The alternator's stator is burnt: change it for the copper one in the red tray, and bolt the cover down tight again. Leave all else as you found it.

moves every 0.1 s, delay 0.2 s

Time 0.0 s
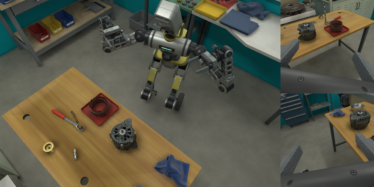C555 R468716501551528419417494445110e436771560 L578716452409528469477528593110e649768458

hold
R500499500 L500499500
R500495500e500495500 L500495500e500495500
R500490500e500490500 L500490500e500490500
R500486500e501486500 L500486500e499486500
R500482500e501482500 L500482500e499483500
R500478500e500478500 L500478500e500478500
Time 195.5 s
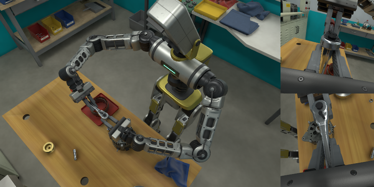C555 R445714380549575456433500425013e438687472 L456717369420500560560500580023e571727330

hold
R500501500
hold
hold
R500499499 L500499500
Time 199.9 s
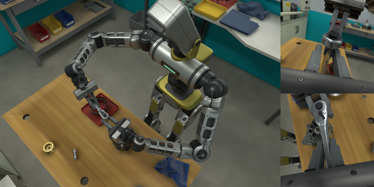C555 R447715382543575450425499434013e438686479 L456718369421500561561499579024e571727331

R505498502 L473501515
R500498495502499500500 L485499512
R495499488502504499500 L500498508
R494498489501505499500 L515499499
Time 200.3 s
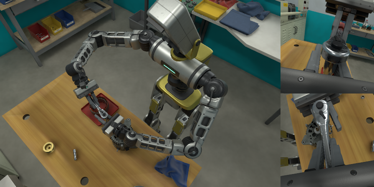C555 R446715382543575449424499435013e439686480 L446718376421499561561500579024e561727335

L524500490
R494499496498506500500 L529501486
R495499498 L528502485
R499500505499501500500 L516501487
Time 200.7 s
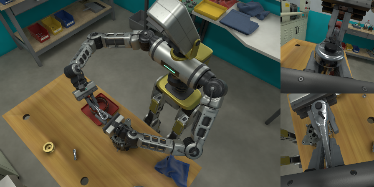C555 R446715380544576452425502434013e438686476 L448718375420500560560500580024e565727333

R505500512499496500500 L501499492
R506499512 L486499502
L477499511
L471500514
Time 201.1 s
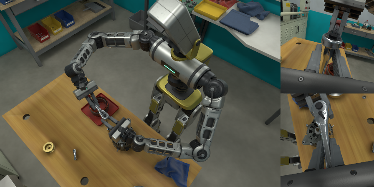C555 R447715381544575450425499433013e438686478 L456718369421500561561499579024e571727331

R505498502 L472501515
R500499495502499500500 L485500513
R495499488501503500500 L500498508
R494498489500505499500 L514498498
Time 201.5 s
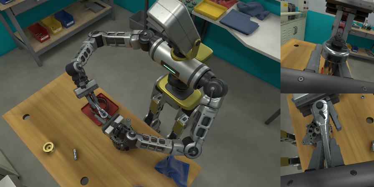C555 R446715382543575449424499435013e439686480 L446718376421499561561500579024e561727335

R495498493499505500500 L524499490
L530501486
R495499497 L528502485
R500499505499501500500 L515501487
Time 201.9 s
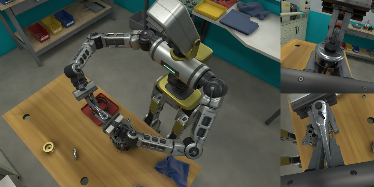C555 R446714380544576452425501434013e438686476 L449718374420500560560500580024e565727333

R505500512498496500500 L501499493
R506500511499495500500 L486499502
R505499507 L476499511
L471500514
